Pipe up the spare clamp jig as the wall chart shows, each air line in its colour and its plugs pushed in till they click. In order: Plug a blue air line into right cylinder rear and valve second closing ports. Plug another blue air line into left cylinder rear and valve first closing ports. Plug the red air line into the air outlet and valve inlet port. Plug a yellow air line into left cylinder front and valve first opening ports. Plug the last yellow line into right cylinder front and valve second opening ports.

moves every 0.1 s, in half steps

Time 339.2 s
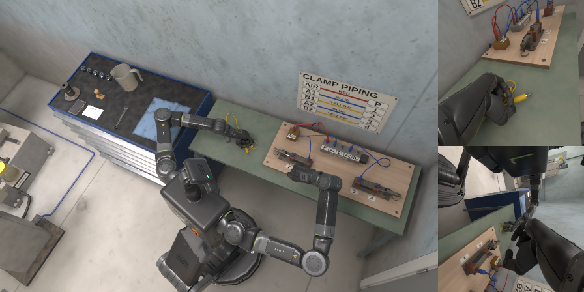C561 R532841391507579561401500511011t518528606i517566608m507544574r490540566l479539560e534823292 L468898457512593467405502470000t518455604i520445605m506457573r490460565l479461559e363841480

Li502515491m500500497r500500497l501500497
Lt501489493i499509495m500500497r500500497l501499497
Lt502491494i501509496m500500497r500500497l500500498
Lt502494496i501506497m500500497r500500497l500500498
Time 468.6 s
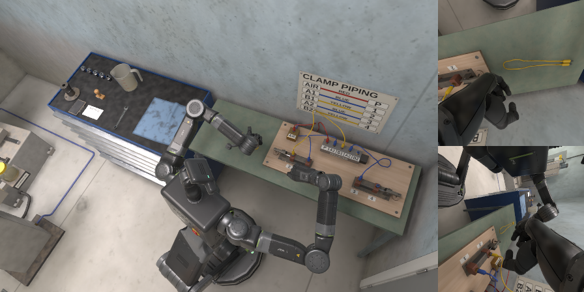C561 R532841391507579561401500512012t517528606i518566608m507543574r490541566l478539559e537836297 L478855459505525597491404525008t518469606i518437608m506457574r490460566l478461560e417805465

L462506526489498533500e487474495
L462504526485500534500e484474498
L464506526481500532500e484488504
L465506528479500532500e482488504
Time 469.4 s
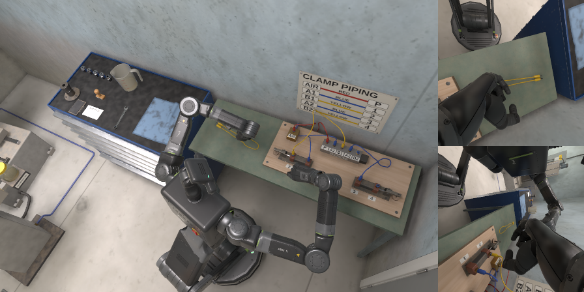C561 R532841391507579561401500512012t517528606i518566608m507543574r490541566l478539559e537836297 L463859470489547588535419548018t517476606i517430608m506457574r490460566l478461560e411798465

L464508526479500530500t499510502e496504504
L466512525476502526500e496500502
L468514525474502523500e493506507
L470516523472502517500e485516515
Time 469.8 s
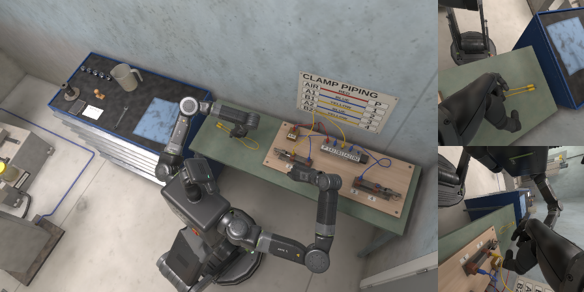C561 R532841391507579561401500512012t517528606i518566608m507543574r490541566l478539559e537836297 L456862475479559578551438560032t516486608i516421609m506457574r490460566l478461560e410799466

L470522523467502511500
L470522523467504507500
L470524523465504507500
L472524523462502506500
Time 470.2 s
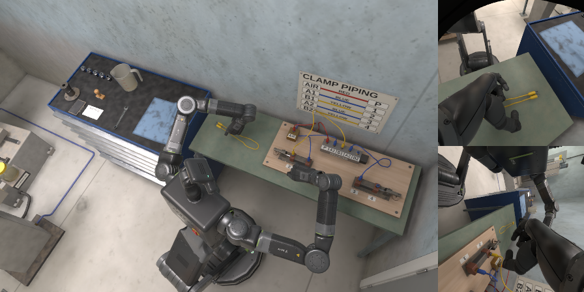C561 R532841391507579561401500512012t517528606i518566608m507543574r490541566l478539559e537836297 L449868479476575562556459572032t516486608i516420609m506457574r490460566l478461560e404805471

L470526525462502506500
L470526525464504506500e485528515
L470526525465504507500e497514506
L472526523467504507500e498514504
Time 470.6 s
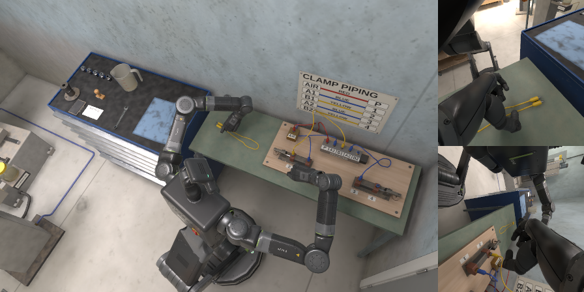C561 R532841391507579561401500512012t517528606i518566608m507543574r490541566l478539559e537836297 L444874484474588539559482579032t516486608i516420609m506457574r490460566l478461560e401811474

L476530518468502505500
L479534516476502504500
L485530512484502502500
L491526507492502501500
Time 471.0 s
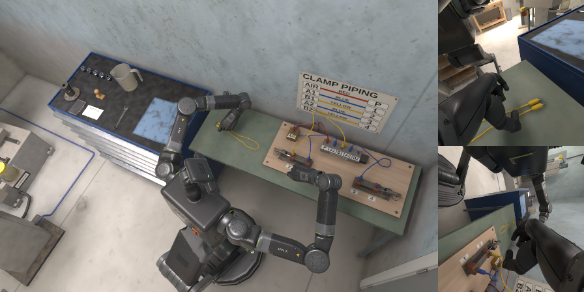C561 R532841391507579561401500512012t517528606i518566608m507543574r490541566l478539559e537836297 L440882486472593523561499579032t516486608i516420609m506457574r490460566l478461560e401817476

L496518500
L498508498500500500500
L498502498
hold
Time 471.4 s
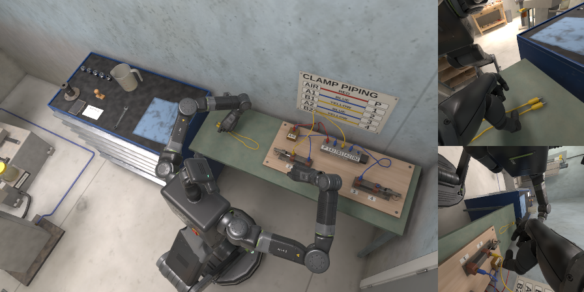C561 R532841391507579561401500512012t517528606i518566608m507543574r490541566l478539559e537836297 L439884487472593522561500579032t516486608i516420609m506457574r490460566l478461560e401819476

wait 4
R494498499
hold
hold
hold
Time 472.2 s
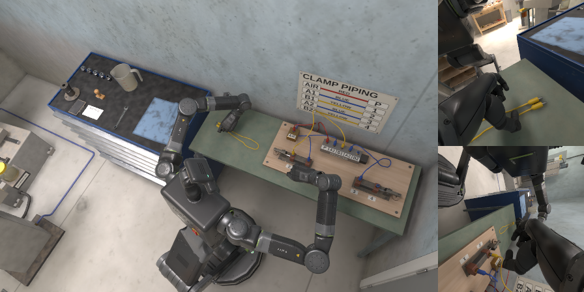C561 R531841391507579561401500512012t517528606i518566608m507543574r490541566l478539559e537836297 L439884487472593522561500579032t516486608i516420609m506457574r490460566l478461560e401819476

L494508497
L489520493
L485534489500498500500e496512504
L483544488e494514505
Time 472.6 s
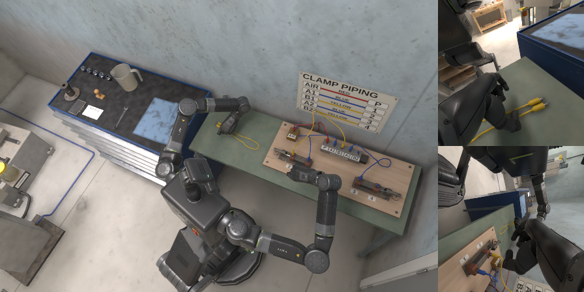C561 R531841391507579561401500512012t517528606i518566608m507543574r490541566l478539559e537836297 L438889485471593522561500579032t516486608i516420609m506457574r490460566l478461560e400820477

L485544487e494518505
L487538489e496518504
L491528495e498514502
L494520499500498500500e504514502
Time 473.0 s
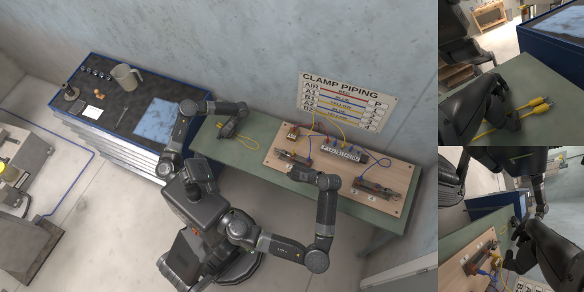C561 R531841391507579561401500512012t517528606i518566608m507543574r490541566l478539559e537836297 L436898483471593522560500580032t516486608i516420609m506457574r490460566l478461560e399824478

L498512500e502508500
L498510498e502506500
L494504497
L487500495
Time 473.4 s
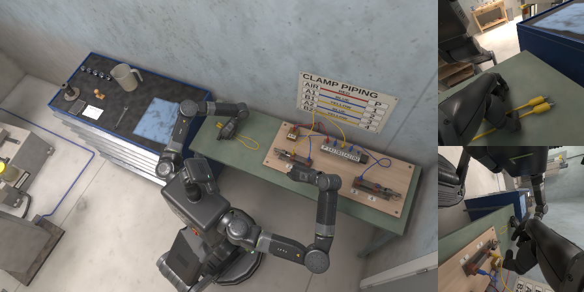C561 R531841391507579561401500512012t517528606i518566608m507543574r490541566l478539559e537836297 L435899483471593521560500580033t516486608i516420609m506457574r490460566l478461560e399825478

L481498492
R496496500 L477498488t499499500
L475498488
L473498489
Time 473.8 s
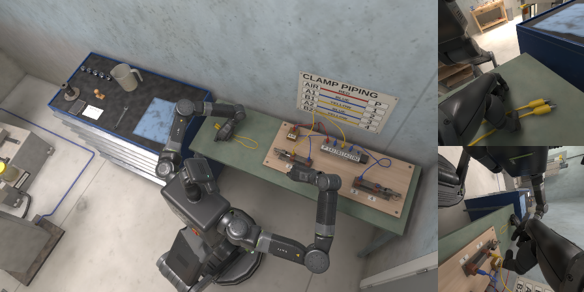C561 R531841391507579561401500512012t517528606i518566608m507543574r490541566l478539559e537836297 L431899480471593522560500580032t515485608i516420609m506457574r490460566l478461560e395824479

L469500489
L469500491
L473498493
L481498494t500498498i500503499e486494501
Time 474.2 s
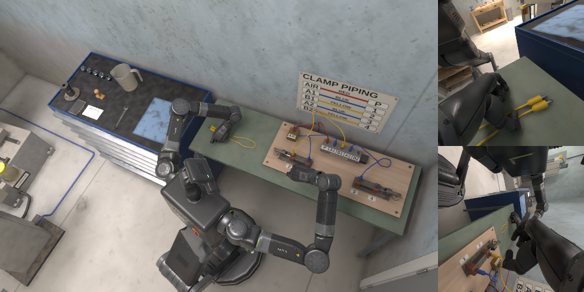C561 R531841391507579561401500512012t517528606i518566608m507543574r490541566l478539559e537836297 L425899479471593522560500580032t515485608i516421609m506457574r490460566l478461560e389823480

L490494497t502492498i501509499e492488499
L496488500t502489498i501512499
L500480502t502489499i501510499
L502476502t501492500
